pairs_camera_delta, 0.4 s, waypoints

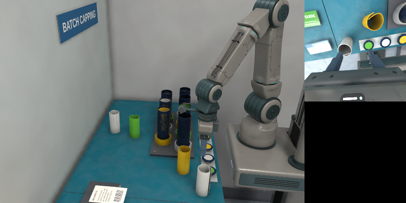R 187 166 999, 0 90 43, 20 -42 88, 67. Base. Camera 756, 0 -90 -43

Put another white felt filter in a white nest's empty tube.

position x=+4 y=+45 z=-21 rotation rx=-0.3 ry=-0.1 rz=+0.0 | base forward=+0 left=+0 turn_left=+0.0
